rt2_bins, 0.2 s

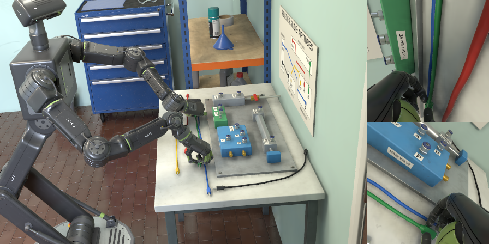R 595 -240 821, -9 1 -100, 99 -7 -9, 3, tips 17 32 106, 19 58 108, 7 44 74, -10 40 66, -21 40 59. L 600 181 827, -3 79 -61, -100 2 7, 1, tips 18 -37 105, 19 -61 105, 6 -45 63, -10 -43 56, -22 -42 51. Base. Camera 562 -1787 1802, -1 89 -46, 100 -3 -8

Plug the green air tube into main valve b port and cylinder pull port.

0 128 128 128 128 128 128 255 128 131 127 128 125 126 128 128 127 128 128 126 127 128 127 128 128 128 128 128 128 254 128 128 128 128 128 128 128 128 128 128 128 128 128 128 128 128 128 128
